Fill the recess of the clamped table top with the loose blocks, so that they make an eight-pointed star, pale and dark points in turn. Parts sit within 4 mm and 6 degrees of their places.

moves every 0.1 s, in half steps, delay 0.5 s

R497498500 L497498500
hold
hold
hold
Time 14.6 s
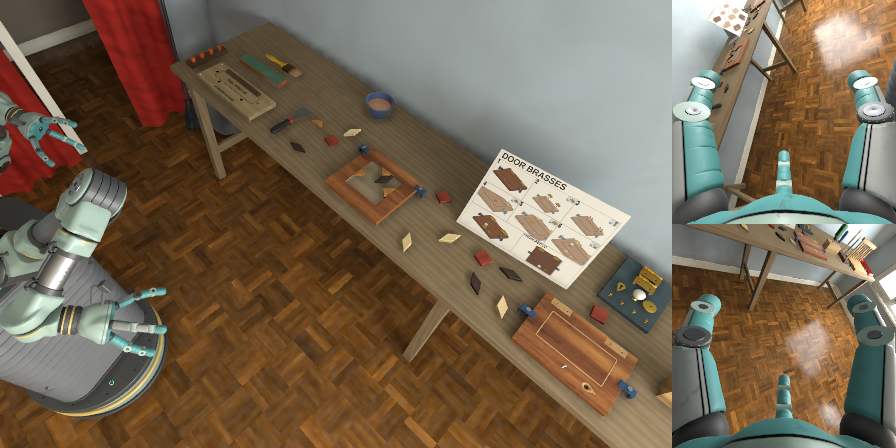C556 R403723327589545513515497401142t500418647i571541647m429541647e373673380 L287738480587540470464508407142t500582647i571459647m429459647e197772491

R496496498
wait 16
R495496496501502502500
R492494496500502503500
R489490495499504506500
R487488495497506507500e506516520
R484486494499508508500e510520525
R481484494498508511500e510524525
R478482493498510511500e509524528
R477480494496512512500e509526530
R475476496496516512500e510530535
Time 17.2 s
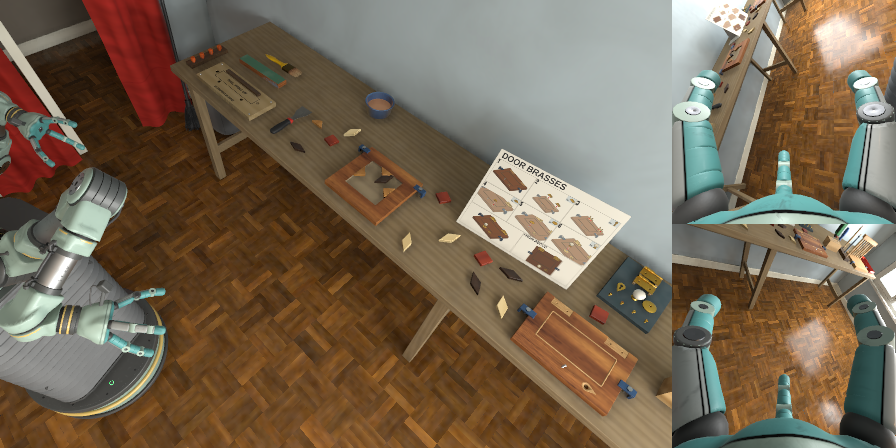C556 R402722326588547511514498401142t500418647i571541647m429541647e373673381 L287738480587540470464508407142t500582647i571459647m429459647e197772491

R473474497496518515500e511532536
R470470499496520515500e512538538
R467468501494522516500e512542538
R465466505494526516500e511546541
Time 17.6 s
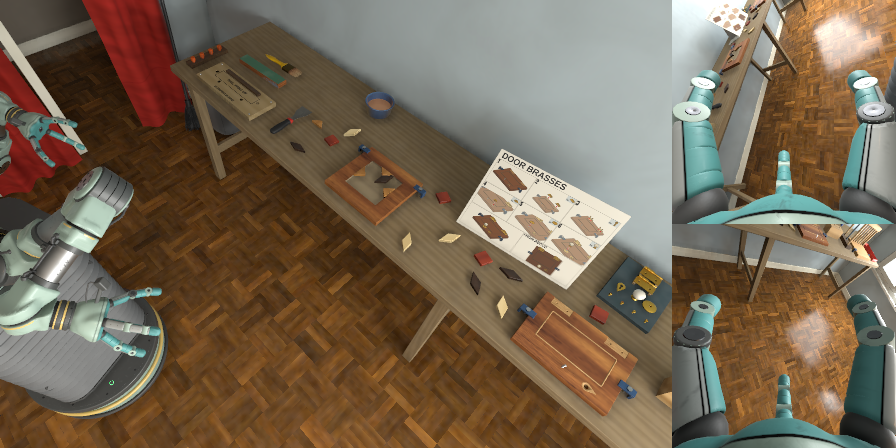C556 R399720325585552506509497400142t500418647i571541647m429541647e375677385 L287738480587540470464508407142t500582647i571459647m429459647e197772491

R462462509493528517500e512550542
R460460516491532516500e511556544
R459458521490536514500e511562544
R457458530490540510500e510568542
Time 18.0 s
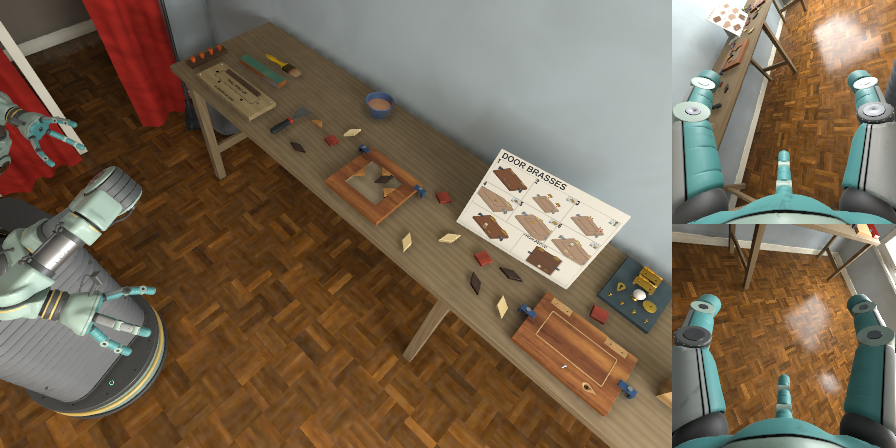C556 R394716324580560495498495400142t500418647i571541647m429541647e377683390 L287738480587540470464508407142t500582647i571459647m429459647e197772491

R456458538489542508500e510572542
R455458544486546505500e509578540
R453460552484548501500e507584539
R452464560482550498500e505590538
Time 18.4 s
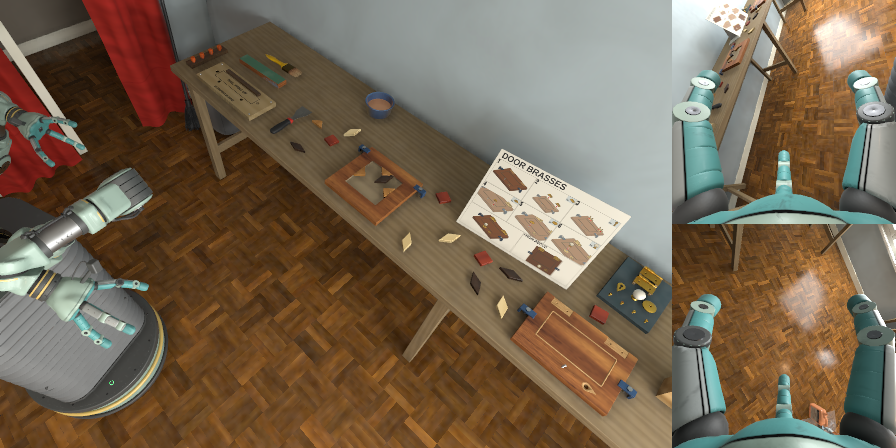C556 R388711326572567479482489402142t500418647i571541647m429541647e379691396 L287738480587540470464508407142t500582647i571459647m429459647e197772491

R451468570480552492500e502596535
R450474579476552487500e501600529
R450480586469550483500e499608520
R452486589462544480500e498612514
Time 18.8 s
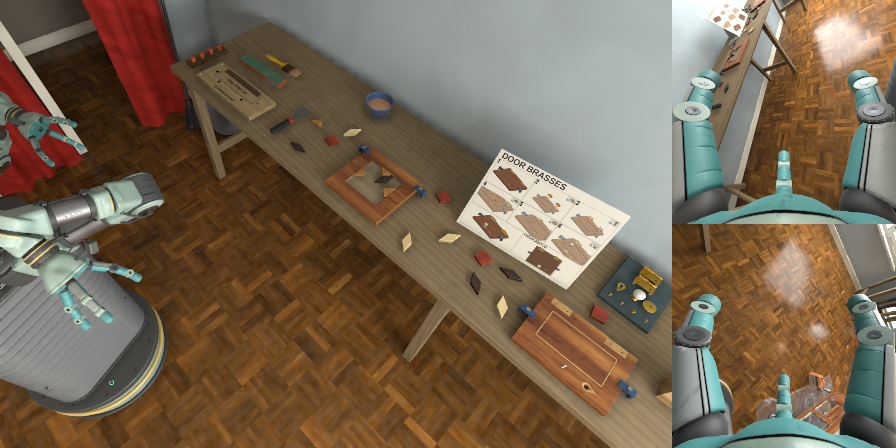C556 R380704332560567457458481411142t500418647i571541647m429541647e381704403 L287738480587540470464508407142t500582647i571459647m429459647e197772491

R457490593451538483500e498616501
R464490596440528491500e501612484
R474494599425520501500e503614466
R485494601412512517500
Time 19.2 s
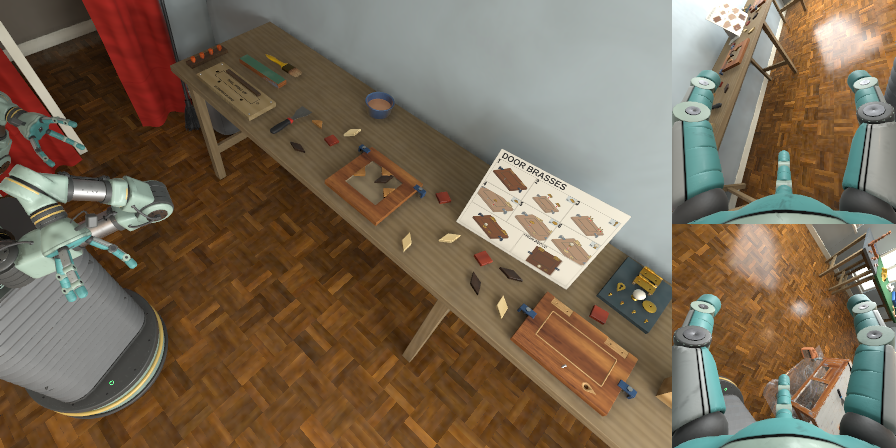C556 R372698344547557433433473431142t500418647i571541647m429541647e381720407 L287738480587540470464508407142t500582647i571459647m429459647e197772491

R498496606397510538500
R513500613385512556500
R527506620374520568500
R543512628370526569500
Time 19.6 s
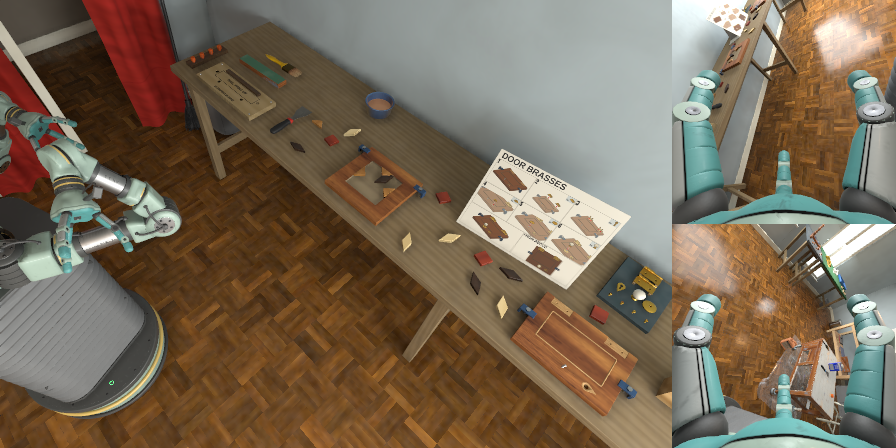C556 R365696360534529410418463457142t500418647i571541647m429541647e382739405 L287738480587540470464508407142t500582647i571459647m429459647e197772491

R557518641366526559500e510540405
R561518650375516541500e508524421
R556514651391500522500e508512441
R542506644410484507500e505500465
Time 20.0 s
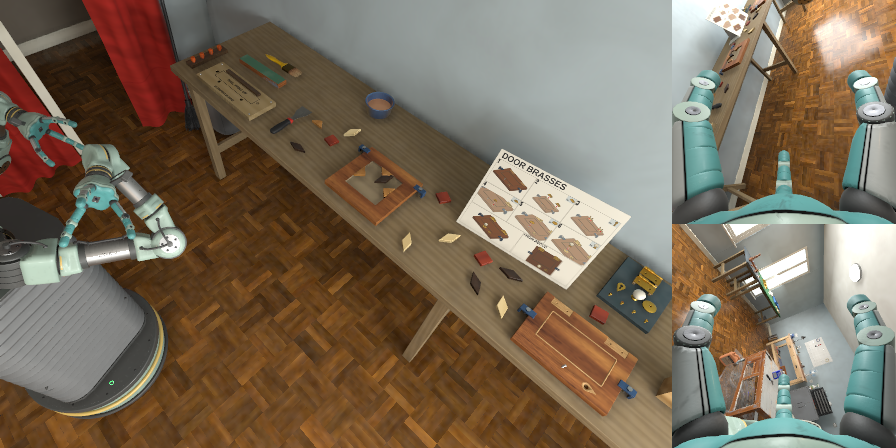C556 R365694378527477407429430496142t500418647i571541647m429541647e384755392 L287738480587539470464508407142t500582647i571459647m429459647e196772491

R526498635426474498500e505496479
R511496631435466494500e504496488
R500496629440464491500e504492495
R488502630440462488500e503490498
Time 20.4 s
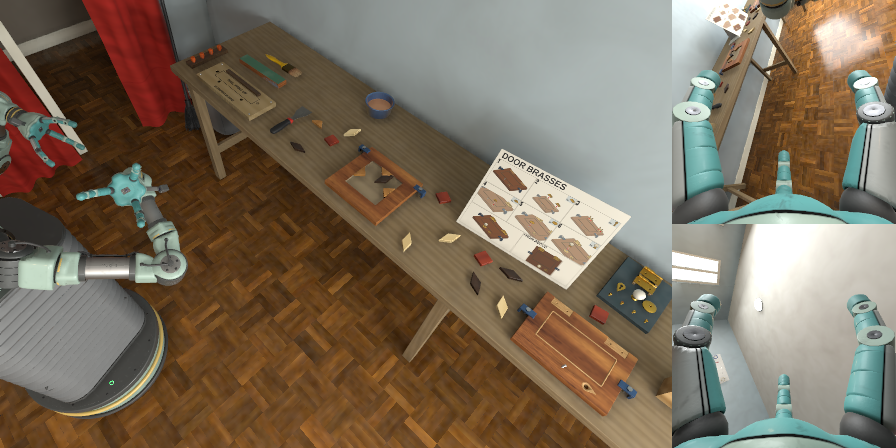C556 R375696404532426442456433561142t500418647i571541647m429541647e386760377 L287738480587540470464508407142t500582647i571459647m429459647e196772491

R477510628441462485500e505488497
R469520627441462485500e505488497
R461530622440464483500e503488498
R454542620441464482500e505488497
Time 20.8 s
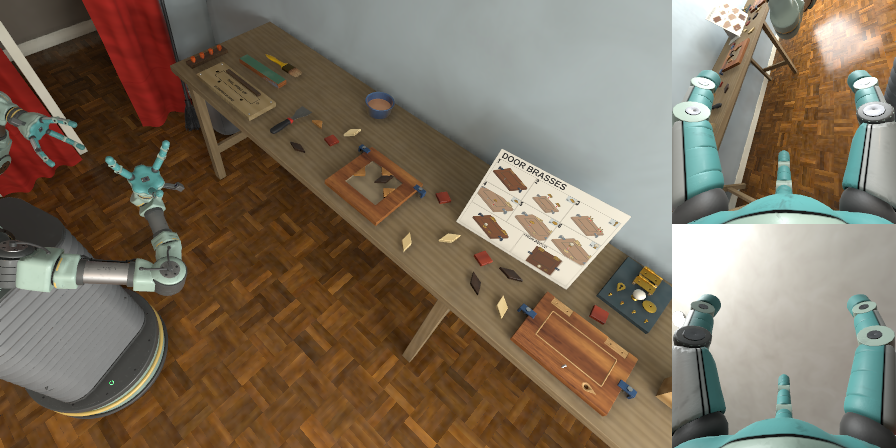C556 R380696429537409485447465577142t500418647i571541647m429541647e386759374 L287738480587540470464508407142t500582647i571459647m429459647e197772491

R447552613440466481500e504486499
R443560603440464481500e503490498
R439564594442464480500e505486497
R437568581443462481500e505484497
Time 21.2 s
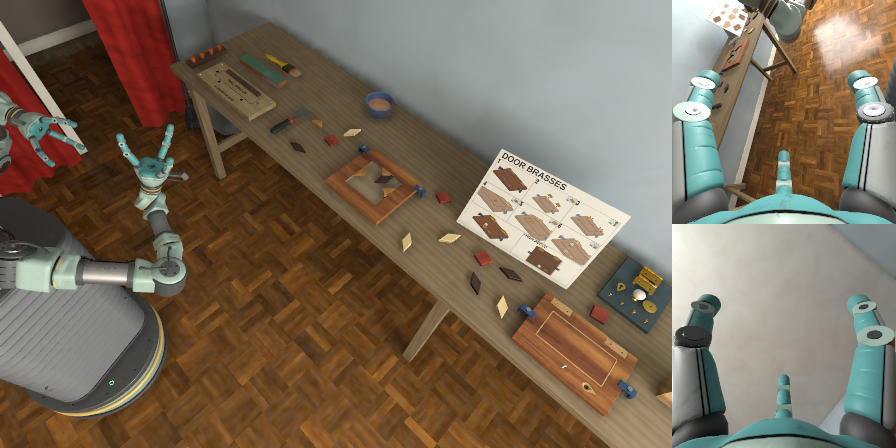C556 R377700452530408525429496571142t500418647i571541647m429541647e387757373 L287738480587540470464508407142t500582647i571459647m429459647e197772491

R436566569447462483500e507478500
R438562558446462486500e506480498
R442558546449460489500e506480498
R447552537449462494500
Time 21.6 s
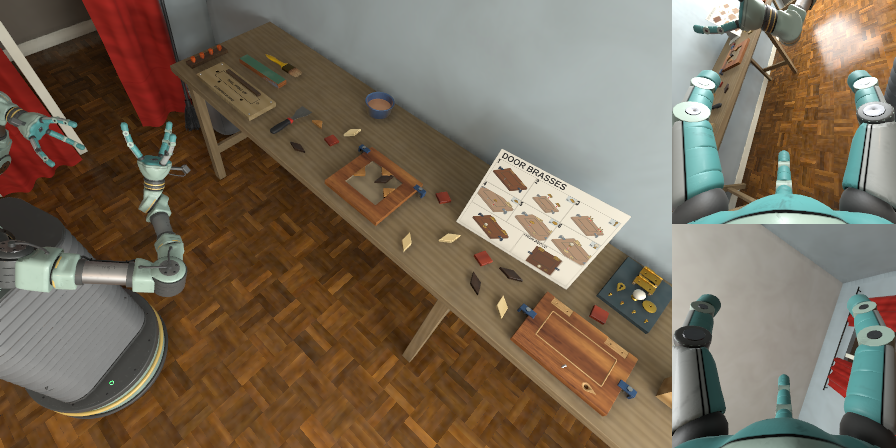C556 R368711472512421560418526552142t500418647i571541647m429541647e388756372 L287738480587539470464508407142t500582647i571459647m429459647e197772491

R452548526452462497500
R459542519451466500500
R466536511451470503500e508472497
R475530505450474505500
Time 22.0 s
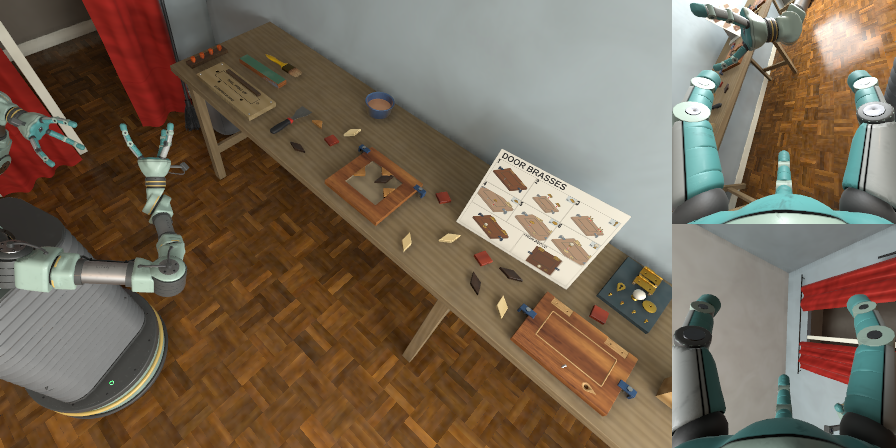C556 R357724485490444582414546521142t500418647i571541647m429541647e389753371 L287738480587540470464508407142t500582647i571459647m429459647e196772491

R483526500449480507500
R491524497450484508500
R497522492450490508500e505472497
R502522489451494510500e503478498
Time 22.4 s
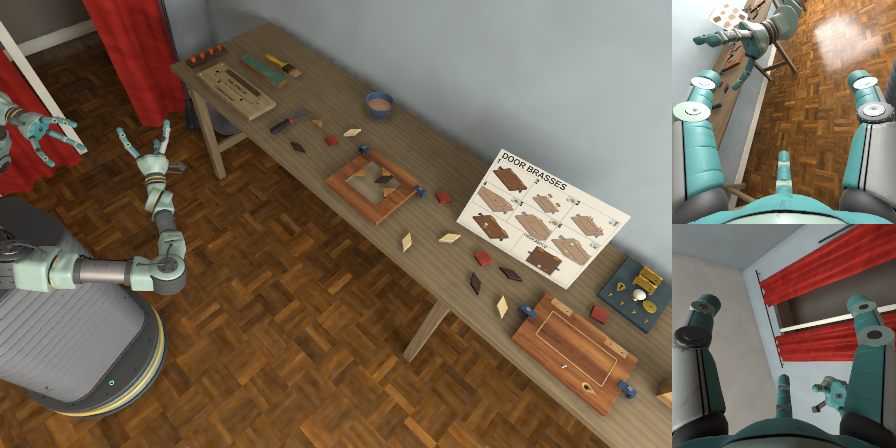C556 R350733490472465590413549492142t500418647i571541647m429541647e390749371 L287738480587540470464508407142t500582647i571459647m429459647e196772491

R511520488452500509500e503478498
R516520484454506510500e503476498
R520516484455510509500e503476498
R523516481458512510500
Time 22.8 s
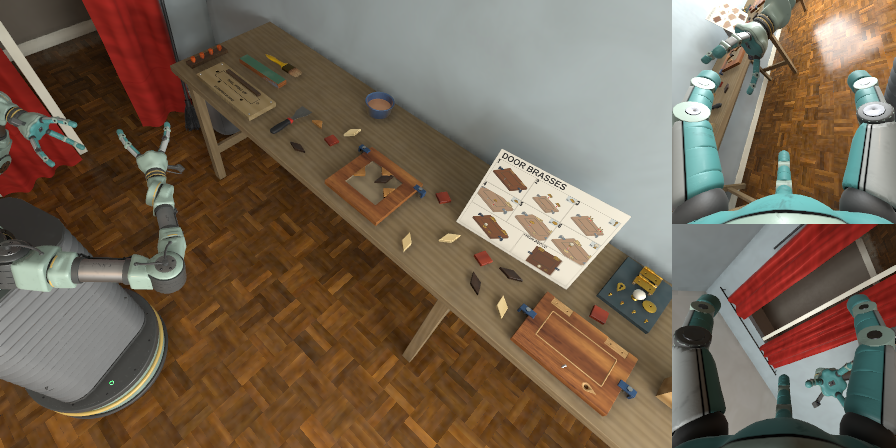C556 R347739491461491592414540468142t500418647i571541647m429541647e391744369 L287738480587540470464508407142t500582647i571459647m429459647e197772491

R528512481460514509500
R531512478462518509500
R533510477464520508500
R532508476467520508500
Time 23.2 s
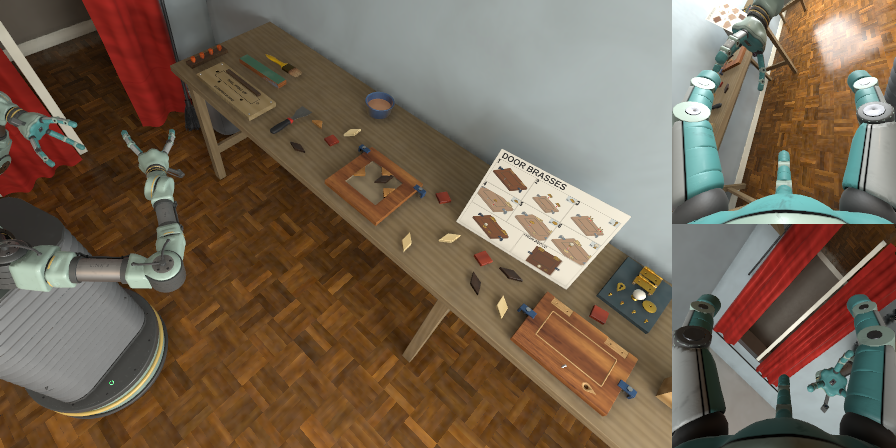C556 R349744489460517590412521457142t500418647i571541647m429541647e392738367 L287738480587540470464508407142t500582647i571459647m429459647e197772491

R532504476470520509500e500488500
R532504476474522508500
R531502478476522507500
R528502478477522506500
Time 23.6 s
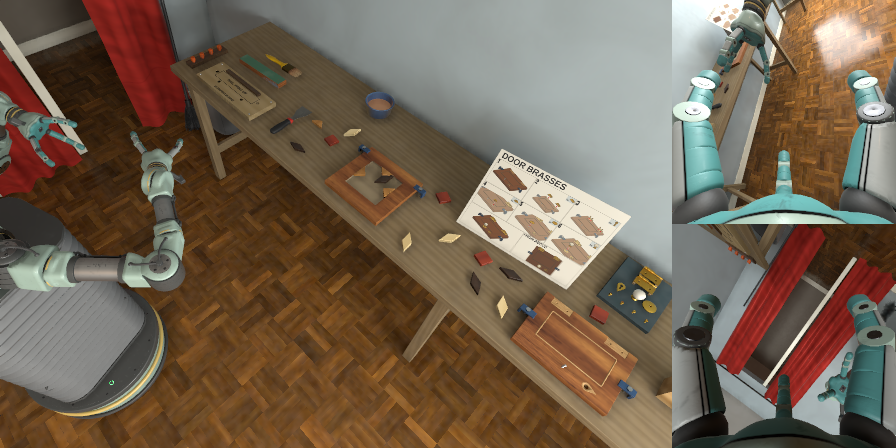C556 R355748485467536587408506462142t500418647i571541647m429541647e392734366 L287738480587540470464508407142t500582647i571459647m429459647e196772491

R527498479480520506500
R525498480483520507500
R522498482486518505500
R519498482488516504500
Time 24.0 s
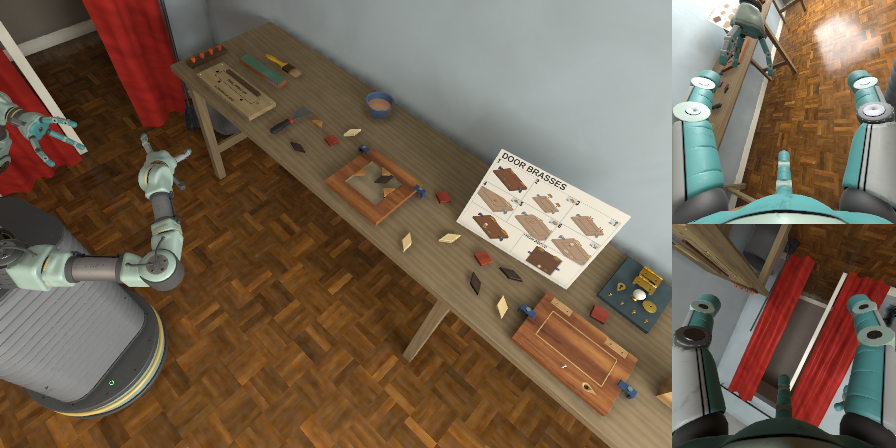C556 R361749481475550583404496474142t500418647i571541647m429541647e392732365 L287738480587539470464508407142t500582647i571459647m429459647e196772490

R516496484488514504500
R512496486491512504500
R509496489492510503500
R506498491494508502500
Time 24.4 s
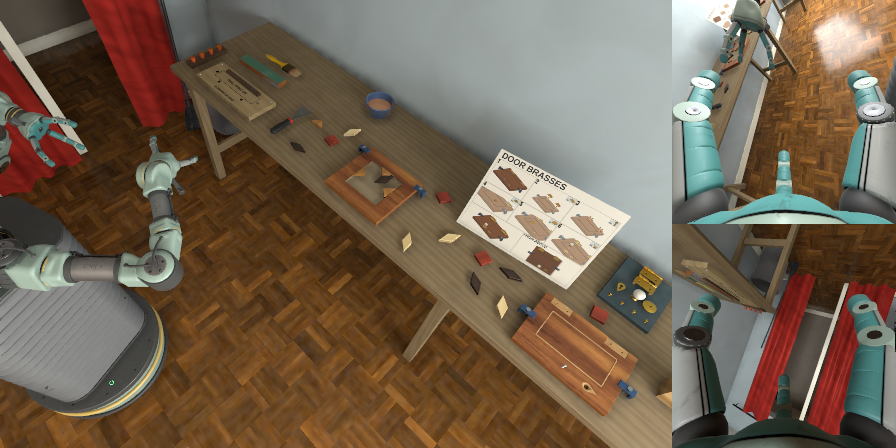C556 R366750478483558580402489486142t500418647i571541647m429541647e393730364 L287738480587540470464508407142t500582647i571459647m429459647e196772490

R503496493
hold
R499496498
hold
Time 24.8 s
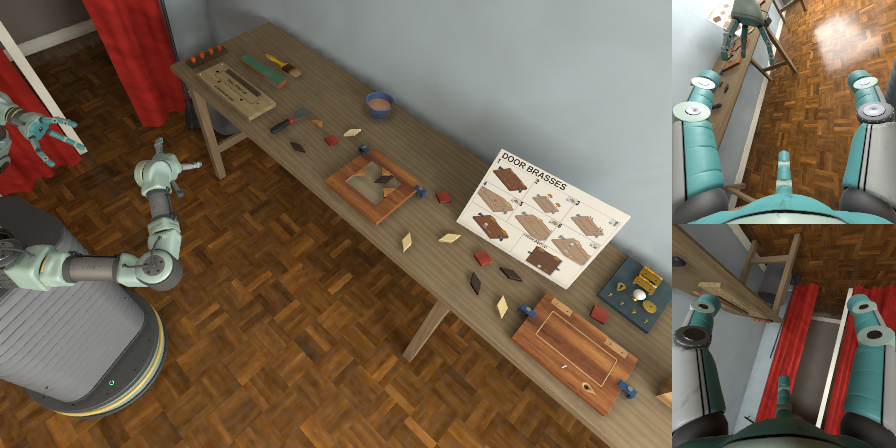C556 R370750475488563577401486495142t500418647i571541647m429541647e393728363 L287738480587540470464508407142t500582647i571459647m429459647e196772490

hold
hold
hold
hold
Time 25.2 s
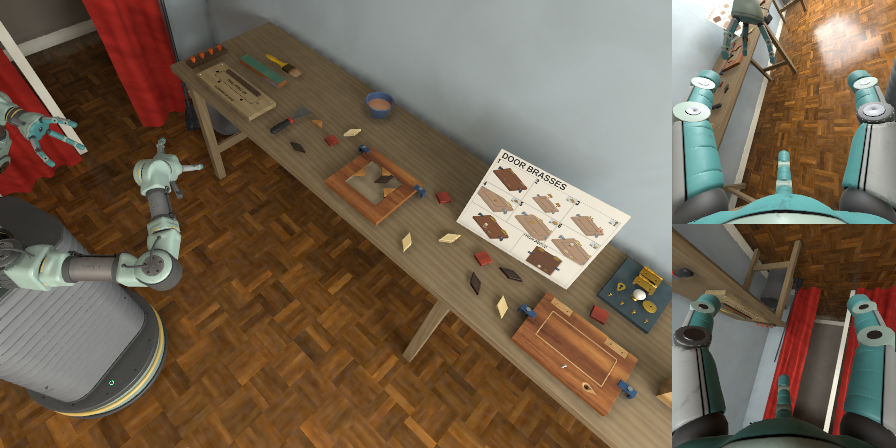C556 R371750474489564576401486498142t500418647i571541647m429541647e393728363 L287738480587540470464508407142t500582647i571459647m429459647e196772490

R496496498
R496494498
hold
R496494498
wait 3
L495504503496492505500t500492500i493504500m507504500
L492512510492484513500t500488500i489506500m511506500
L487518524487474519500t500489500i490506500m510506500
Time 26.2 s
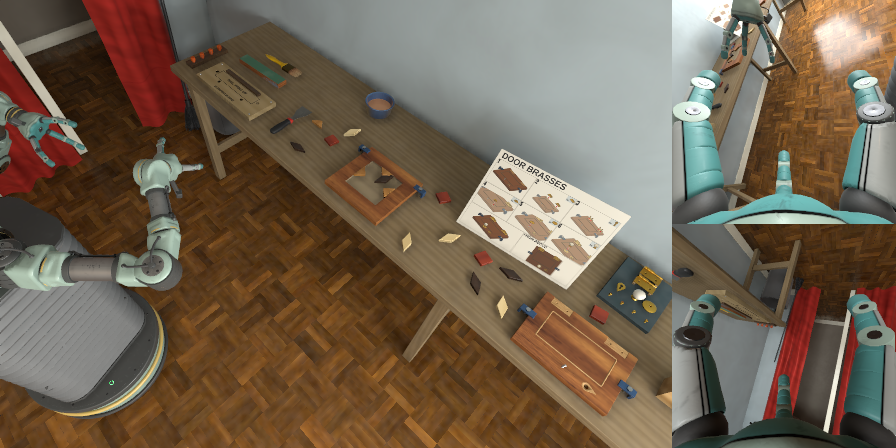C556 R370750474489564576401486498142t500418647i571541647m429541647e393728363 L287738480587540470464508407142t500582647i571459647m429459647e196772490

L482522537483468521500t500492500i491505500m509505500
L477524550482464523500t500494500i490506500m510506500
L474526557482462523500t500495500i490506500m510506500e473488507
L473526560482462520500t500494500i491505500m509505500e476490504
L475528562484460519500t500493500i490506500m510506500e478494503
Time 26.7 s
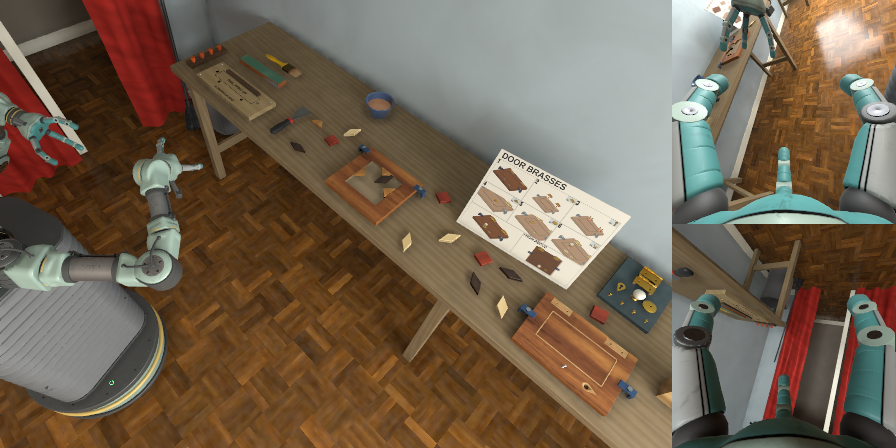C556 R370750474489564576401486498142t500418647i571541647m429541647e393728363 L286740482586544475471502404125t500571647i561465647m439465647e195771491

L475526562484460516500t500492500i490506500m510506500
L473528560485458513500t500492499i490506498m510506498
L473528560485458510500t500491499i495503499m505503499
L473530560487458509500t500491500i496502497m504502497
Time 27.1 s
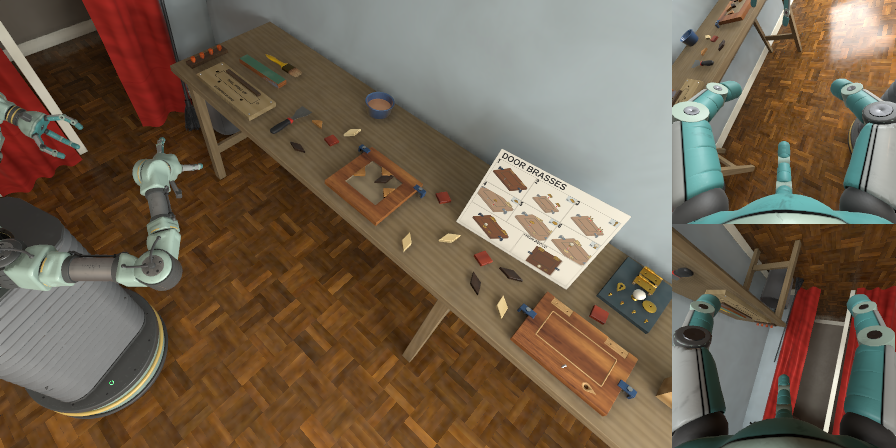C556 R370750474489564576401486498142t500418647i571541647m429541647e393728363 L282745492584553488493489401102t500563647i550471647m450471647e190769492

L473532560487456509500t500491500i497502497m503502497
L475532559487456506500t500497500i494503498m506503498
L476530556488456504500t500487498i483510494m517510494e493514490
L479526551488456501500t500496498i499500500m501500500
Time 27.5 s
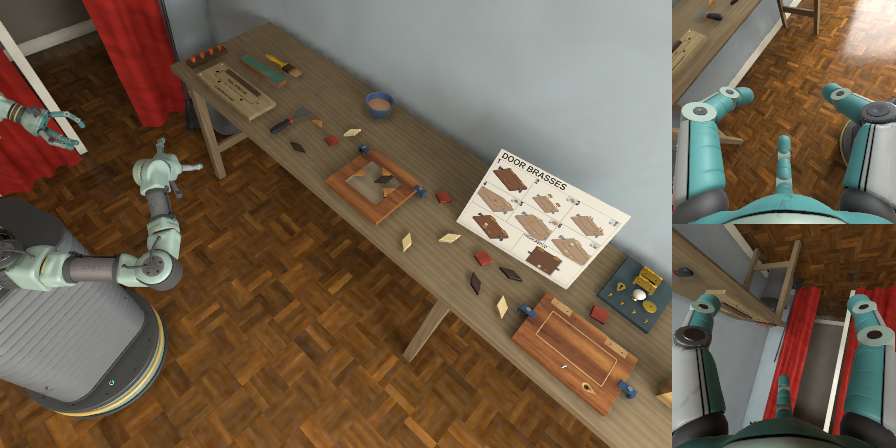C556 R370750474489564576401486498142t500418647i571541647m429541647e393728363 L278751503581559503518480404078t500553646i538478646m462478646e186768491

L483520539490458500500t500490498i492505497m508505497
L488514525492464499500t500502498i509495502m491495502
L494506512496476498500e494500499
Le496496501
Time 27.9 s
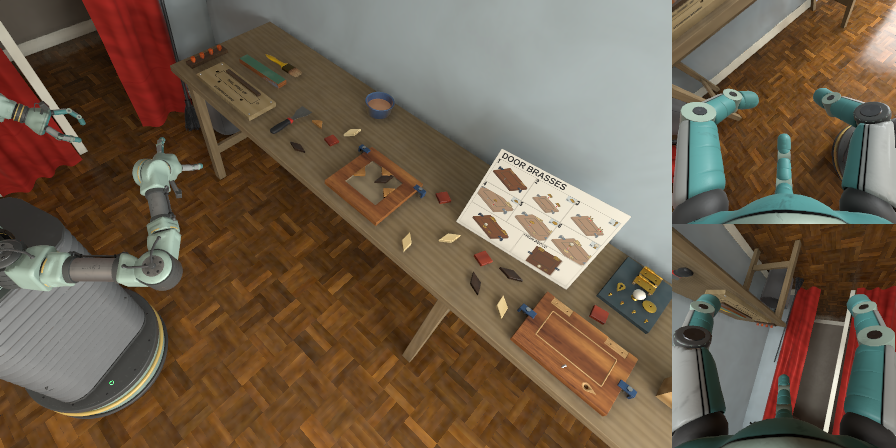C556 R370750474489564576401486498142t500418647i571541647m429541647e393728363 L274757514575563518542474413059t500543646i530482642m470482642e182769490

Lt500502500
hold
hold
hold
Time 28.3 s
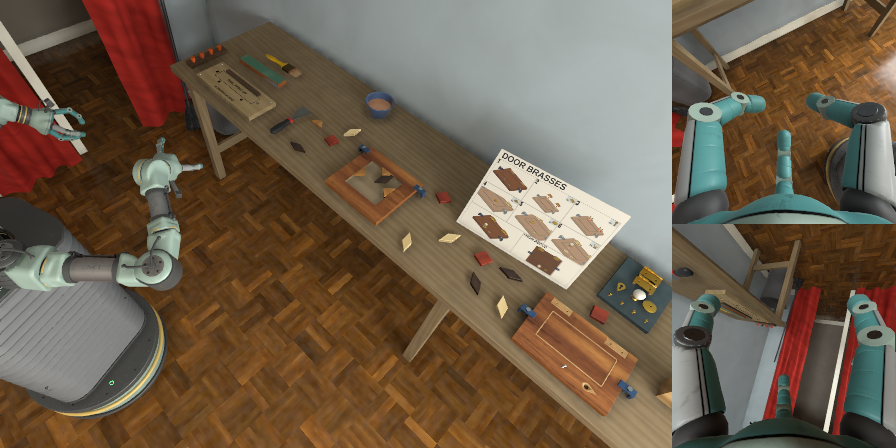C556 R370750474489564576401486498142t500418647i571541647m429541647e393728363 L272760519571564529559469425055t500538644i530483642m470483642e182771489

hold
L496498498
L496496498
hold
L496496498
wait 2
B501498500
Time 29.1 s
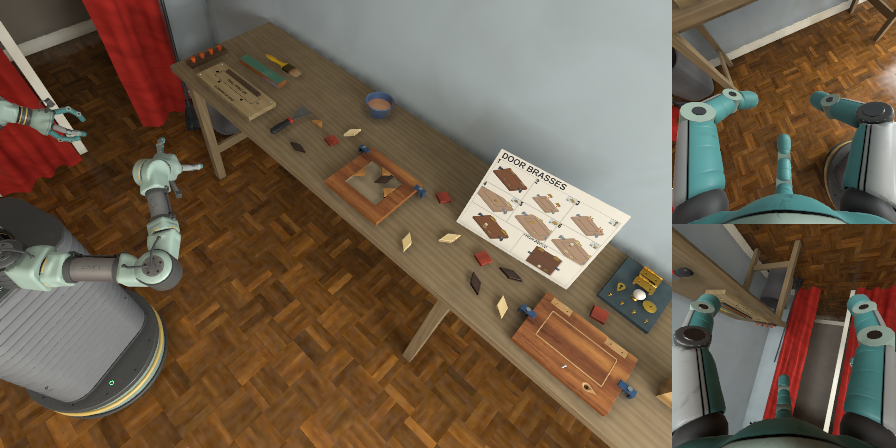C556 R370750474489564576401486498142t500418647i571541647m429541647e393728363 L272760520570564531561469427065t500541643i535480643m465480643e181770489

B502494499
B504487498
B507480496
B510472495
B512466494
B514459494
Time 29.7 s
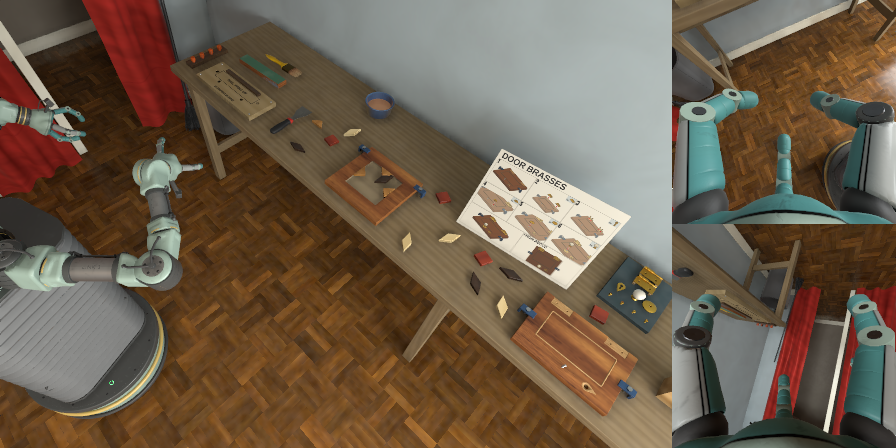C556 R370750474490564576401486498142t500418647i571541647m429541647e394728363 L272760520570564531561469427065t500541643i535480643m465480643e182770489

B515454493
B517449492
B519444491
B521439490
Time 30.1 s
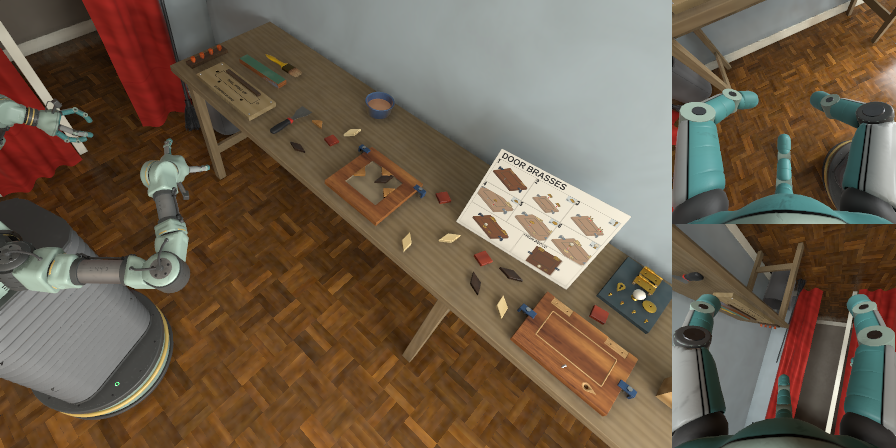C556 R381750472491565576401486500142t500418647i571541647m429541647e405728359 L283760518571564530560469426065t500541643i535480643m465480643e195770489

B521436489
B522434489
B523431489
B524429488
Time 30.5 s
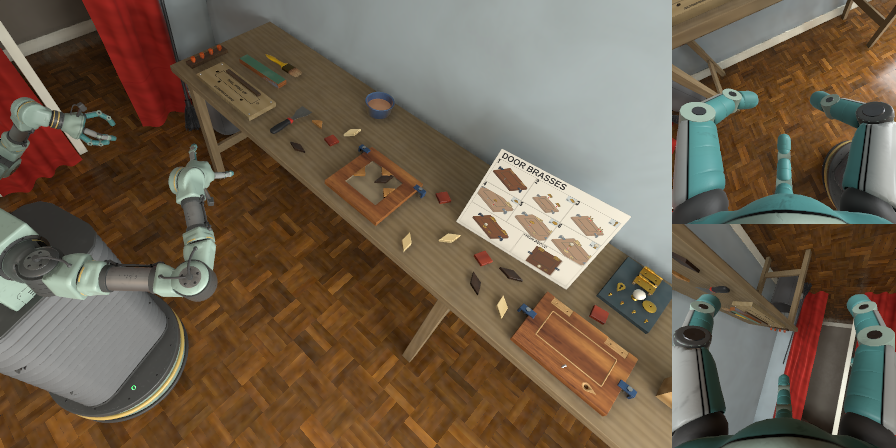C556 R404750466492564576401486502142t500418647i571541647m429541647e426728353 L307760515571564529558469425065t500541643i535480643m465480643e219770487

B524429488
B524429488
B524430489
B523431489
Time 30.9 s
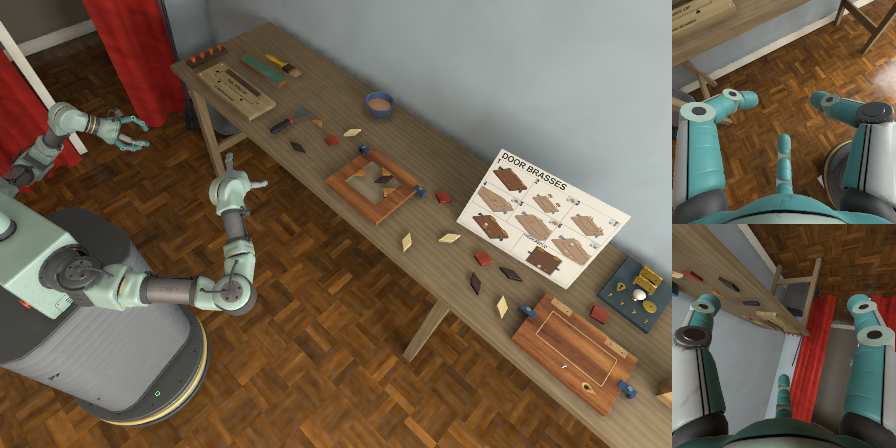C556 R435750457494564576401486505142t500418647i571541647m429541647e454728343 L340760509572564527556469423065t500541643i535480643m465480643e251770484

B522434489
B521437489
B520440490
B519444491
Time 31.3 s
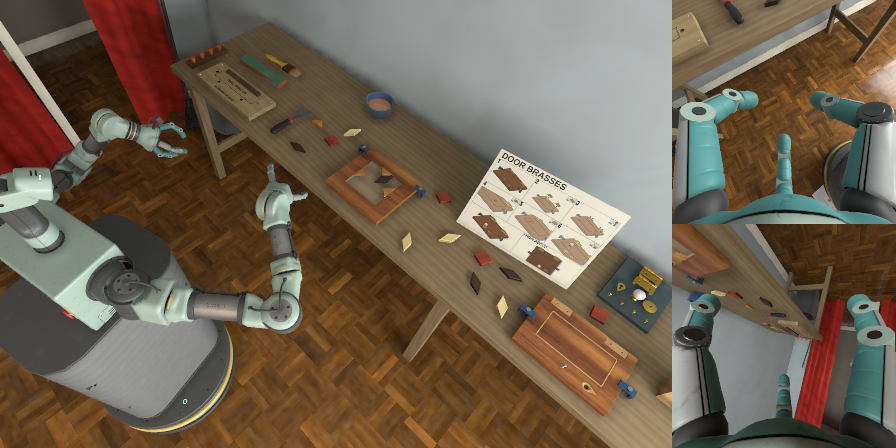C556 R469750446497564576401486508142t500418647i571541647m429541647e484728332 L375760501573564524553469421065t500541643i535480643m465480643e286770479

B517449492
B515455492
B513461493
B512467495
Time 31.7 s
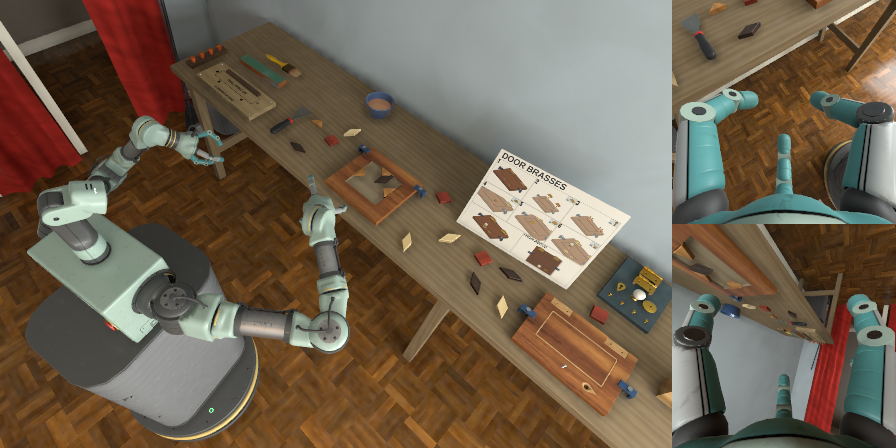C556 R496750436499564577402485511142t500418647i571541647m429541647e504728323 L404760494573564522551469420065t500541643i535480643m465480643e310770475

B509473496
B507480497
B504487498
hold
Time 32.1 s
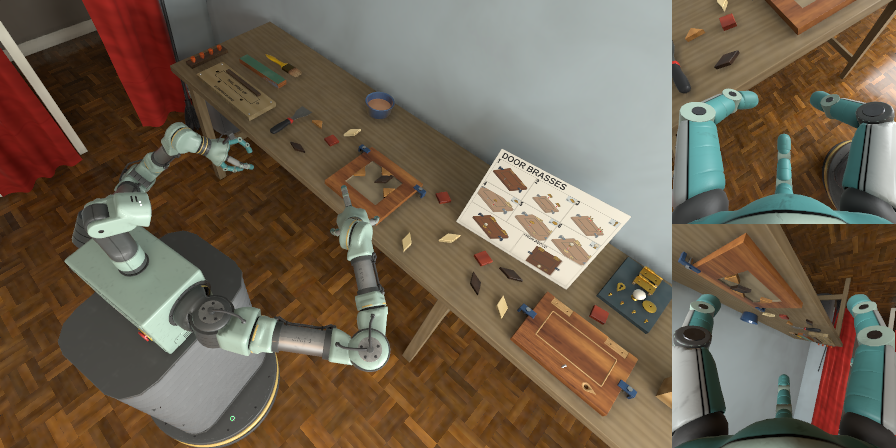C556 R523750426501564577402485514142t500418647i571541647m429541647e529728312 L432760486574564520549469418065t500541643i535480643m465480643e340770470

B502496499
B505493498
B508485497
B512478496
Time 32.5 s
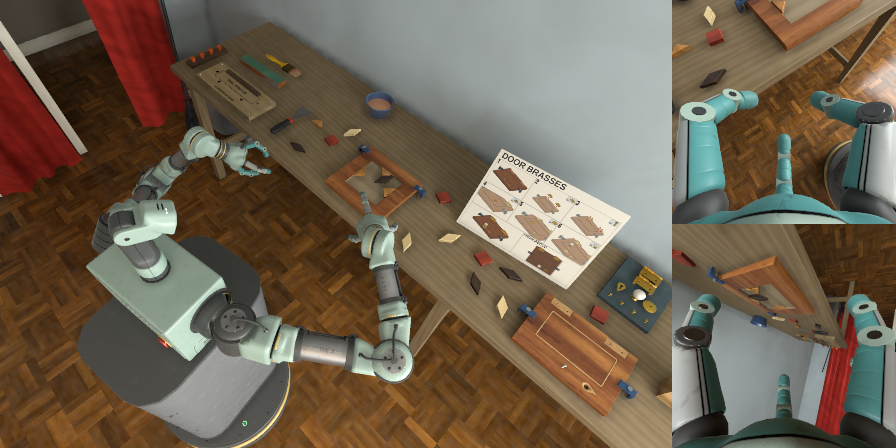C556 R534750422502564577402485515142t500418647i571541647m429541647e538728308 L444760483574564519548469418065t500541643i535480643m465480643e350770467

B516471495
B519466494
B521460493
B524455492
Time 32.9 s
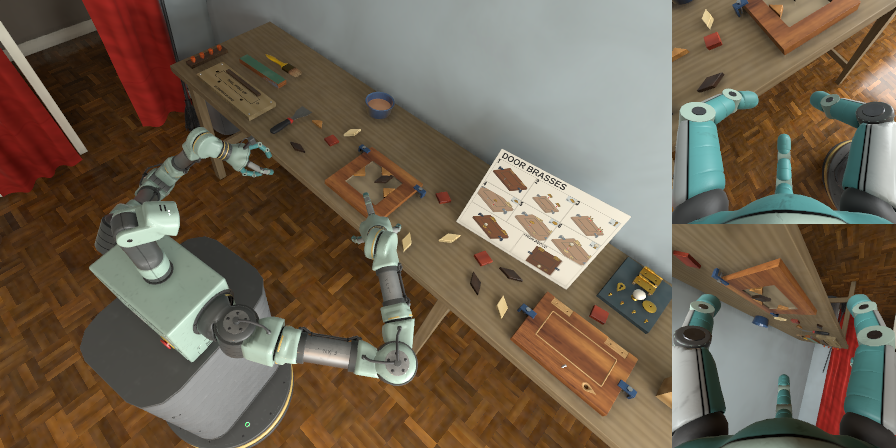C556 R536749421503564576402486515142t500418647i571541647m429541647e541728307 L446759482575564519547469418065t500541643i535480643m465480643e354770467

B527450491
B529446490
B531442490
B532439489
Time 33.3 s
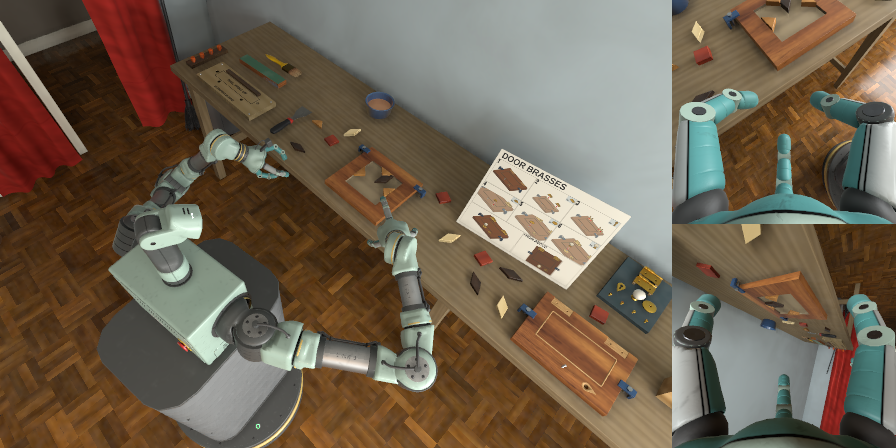C556 R553750417504565576402486517142t500418647i571541647m429541647e556728303 L464760480575564518546469417065t500541643i535480643m465480643e372770466

B534437489
B534435488
B535434488
B535434488
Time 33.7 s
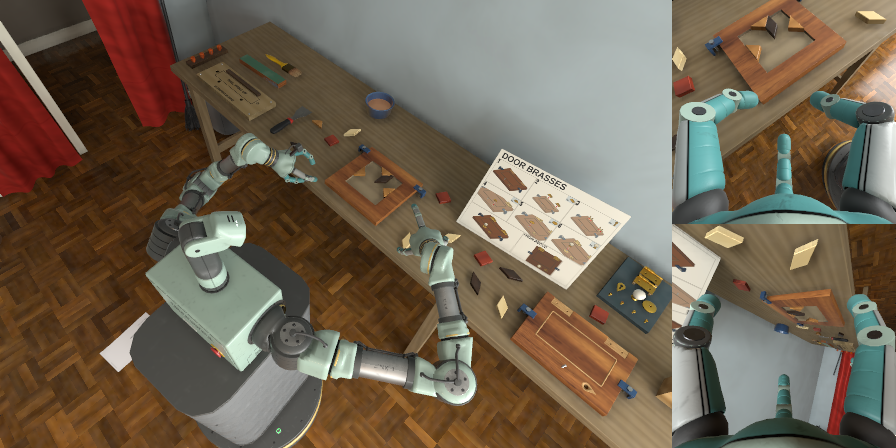C556 R578750409506564576403486519142t500418647i571541647m429541647e580728295 L491760475575564516544469416065t500541643i535480643m465480643e400770463

B535435488
B535435488
B534437489
B532439490
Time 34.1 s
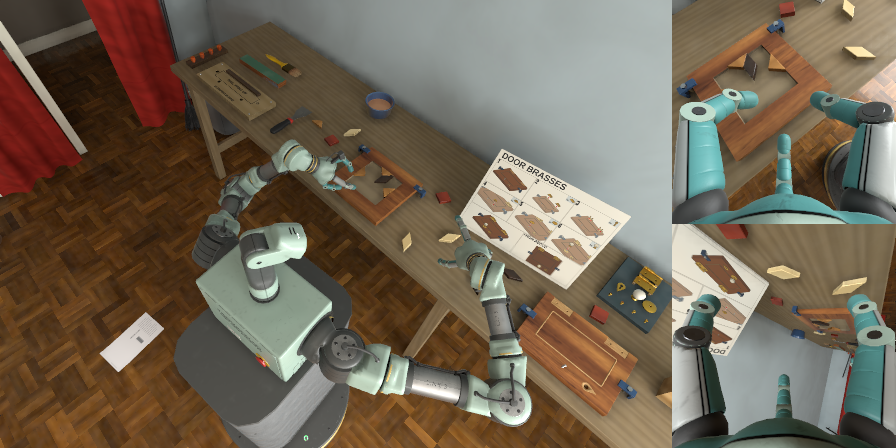C556 R610750399508564576404486522142t500418647i571541647m429541647e608728284 L525760467576564513541469414065t500541643i535480643m465480643e434770459

B530443490
B529446490
B527451491
B524456492
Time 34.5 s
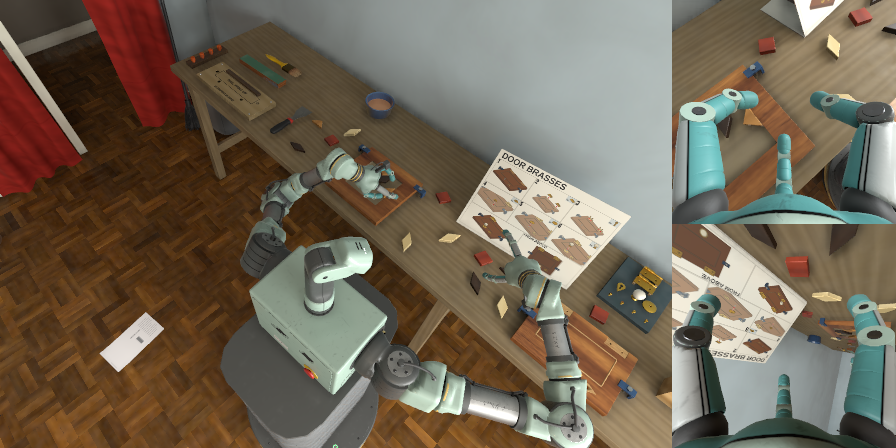C556 R643750387511564576404486526142t500418647i571541647m429541647e637728273 L560760458576564511538469413065t500541643i535480643m465480643e469770453

B521461493
B518466494
B515473495
B511479496
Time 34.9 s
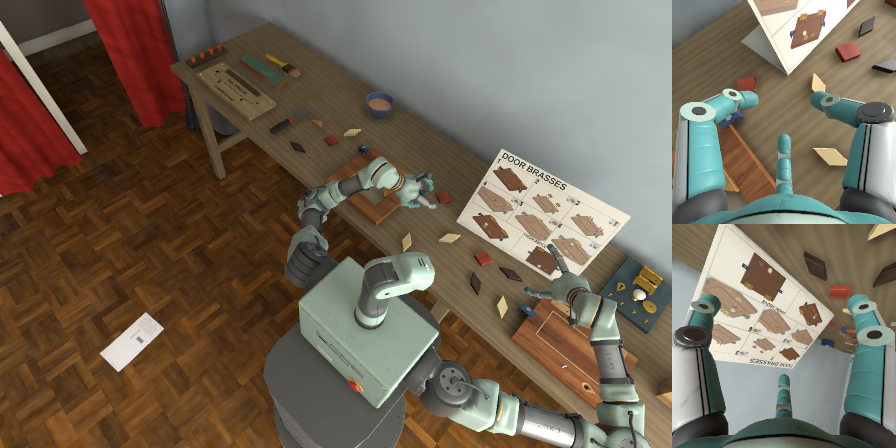C556 R670750376513564575405486529142t500418647i571541647m429541647e660728263 L590759450576564509536469412065t500541643i535480643m465480643e497770448

B508486497
B504492499
hold
hold
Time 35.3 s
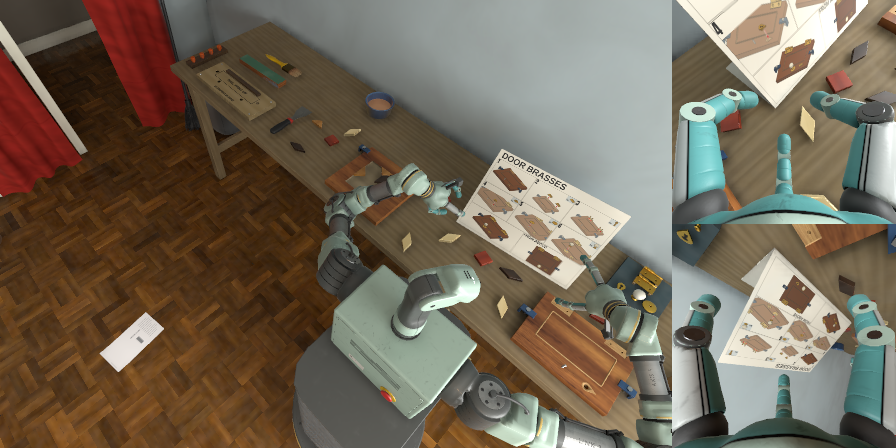C556 R687750370514564575406486530142t500418647i571541647m429541647e672728257 L608760444576564507534469411065t500541643i535480643m465480643e512770445

hold
hold
hold
hold
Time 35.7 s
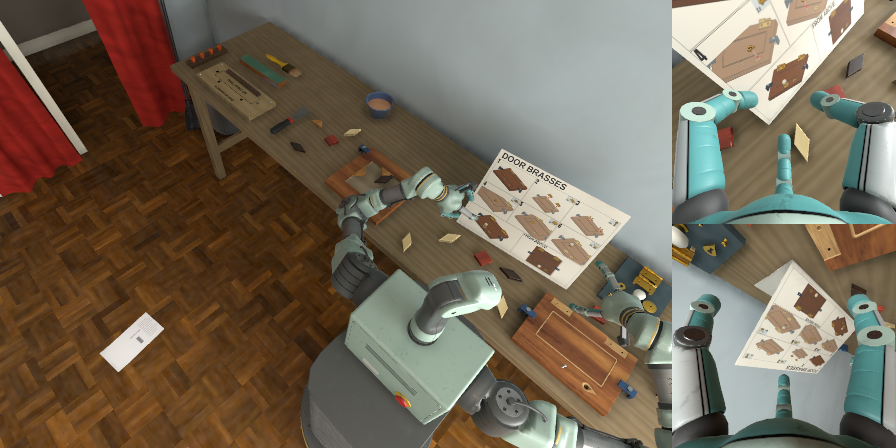C556 R695750366515564575406486531142t500418647i571541647m429541647e679728254 L617760441576564506533469411065t500541643i535480643m465480643e520770443

hold
hold
R500504500493506507500t500504500i497498500m503498500 L500502490495496506500e507486507
R507512500487512516500t500512500i490494500m510494500 L508508477489490515500e519466516
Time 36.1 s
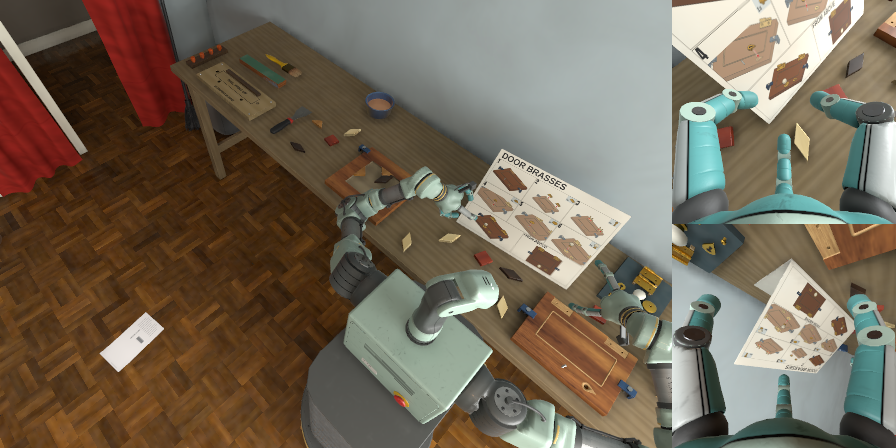C556 R694750366515564575406486531142t500418647i571541647m429541647e679728254 L616760442577564506533469411065t500541643i535480643m465480643e520770443

R517522500481520525500t500512500i490494500m510494500 L518512453483486521500e535446522
R526526499478524528500t500509499i491495499m509495499 L526514433481482525500e553434524
R532528497476528529500t500506500i491495500m509495500 L534516413481480528500e571426521
R535528495473528528500t500505500i490494500m510494500 L536516402479480529500e582420516
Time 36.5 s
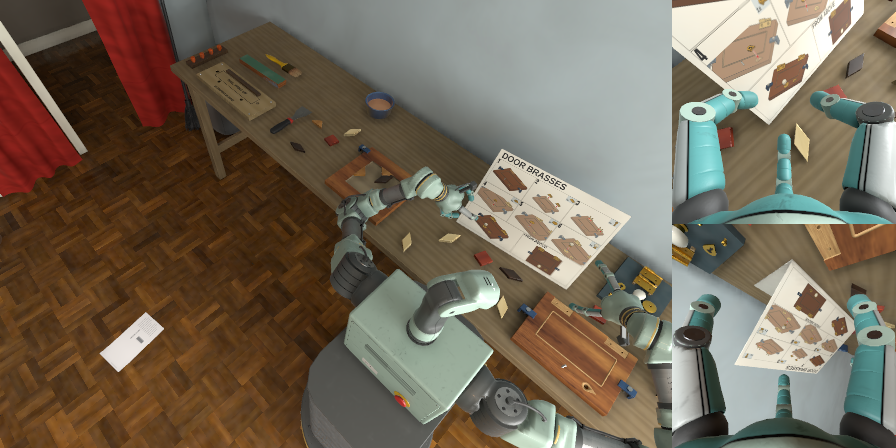C556 R694750366515565574406485532142t500419647i570540647m430540647e679728254 L616760441576565506534469411065t500541643i535480643m465480643e520770443

R538528495475530527500t500505500i490494500m510494500 L539516395479478529500e595414507
R538530495474530525500t500507500i490494500m510494500 L539518395482478530500e601414498
R538530498473532524500t500508500i490494500m510494500 L539518395482476530500e609424485
R538530498473532524500t500508500i496498500m504498500 L539518395485476530500e614428474
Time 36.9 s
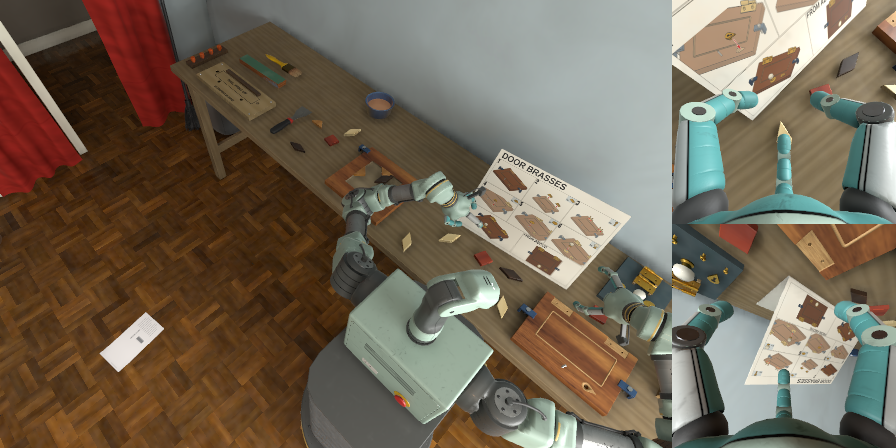C556 R698755366513576564414476546116t500433647i557533647m443533647e681727260 L620763432566575506547466419065t500541643i535480643m465480643e528760447

R538530498472534522500t500508500i496498500m504498500 L539518395485476530500e618444459
R539532497472534519500t500508500 L540520397486474529500e615448452
R539532497473536517500t500501500i494497499m506497499 L540518397486474529500
R537534497473536517500t500511499i481489496m519489496 L540520397489474530500
